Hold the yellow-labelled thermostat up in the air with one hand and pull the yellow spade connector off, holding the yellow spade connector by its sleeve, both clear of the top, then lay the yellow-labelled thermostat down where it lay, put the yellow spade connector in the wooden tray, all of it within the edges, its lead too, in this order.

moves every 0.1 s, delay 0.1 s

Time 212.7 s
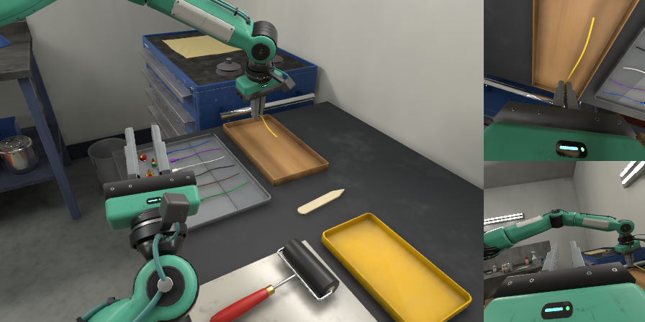C535 R463560350474452584594505533023e413607240 L509604451500596526416514448004e423512427

hold
L498502500501499498500
L497507502503498496500
L496515504504497493500
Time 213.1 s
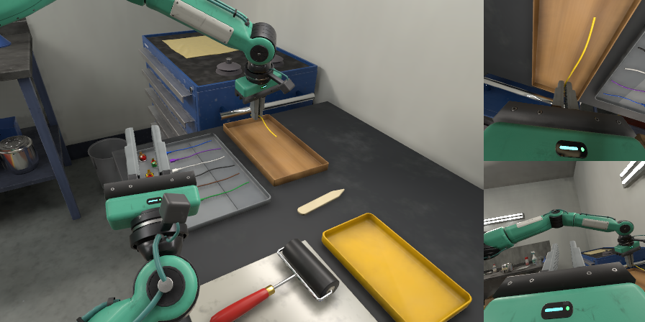C535 R463560350474452584594505533023e413607240 L509605451502596528416516448004e423512427

L496521504504497491500
L496522504503498492500
L497520502502498494500
L497517500e507507494
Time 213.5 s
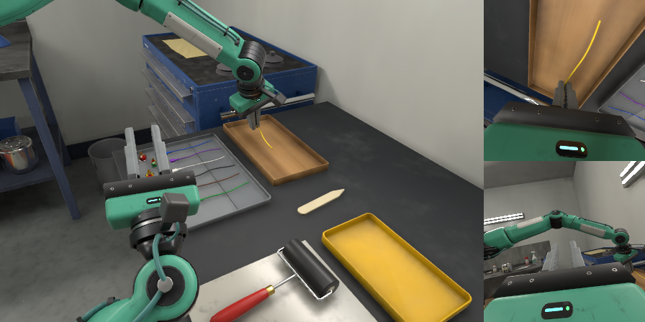C535 R463560350474452584594505533023e413607240 L507614453511594533421528446004e422513429

L498512499501500499500e512504488
L499507499e509501488
L499503499500500500511e508501490
hold
